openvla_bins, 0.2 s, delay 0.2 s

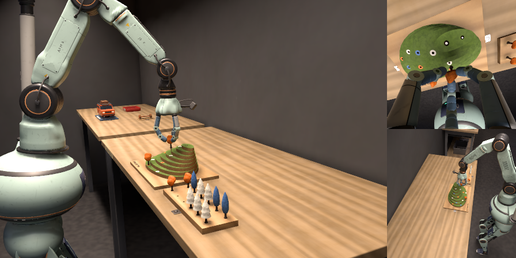R -85 33 1270, 4 98 18, -42 18 -89, 22, tips 0 -19 146, 16 9 145, -17 10 145. Base. Camera 397, -4 -98 -19

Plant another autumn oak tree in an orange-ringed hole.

123 129 172 127 113 125 14 128 128 128 128 128 128 128 128 128 128 128 128
